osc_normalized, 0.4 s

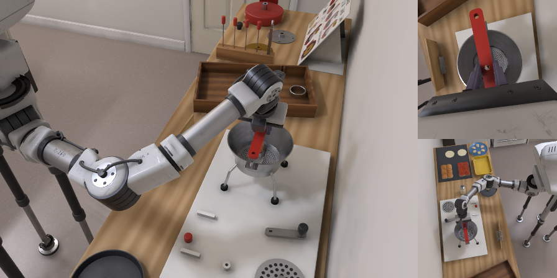R 814 232 1035, -1 42 -91, 100 2 0, 25. Base. Camera 914 -488 1671, -24 69 -69, 94 33 0

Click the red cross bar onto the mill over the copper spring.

[0.003, 0.003, -0.074, 0.004, -0.013, -0.014, 0.99, 0.000, 0.000, 0.000]
